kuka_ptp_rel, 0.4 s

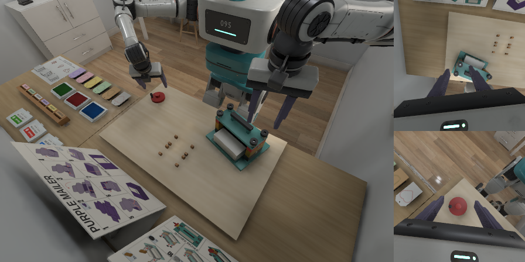R joints 102 37 -106 98 -73 104 20, 390 -240 98, -33 -26 -91, -62 78 0, 96. L joints 132 49 -112 84 -65 103 49, 469 321 290, 0 0 -100, 28 -96 0, 60. Torso joints 307. Base. Camera 818 380 681, -45 -39 -81, -60 80 -5

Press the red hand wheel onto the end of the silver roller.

R: PTP_REL {A1 -5.55, A2 -0.90, A3 -2.39, A4 0.40, A5 -6.23, A6 -5.05, A7 -2.49}
L: PTP_REL {A1 0.06, A2 0.09, A3 0.01, A4 0.13, A5 0.00, A6 0.01, A7 0.05}
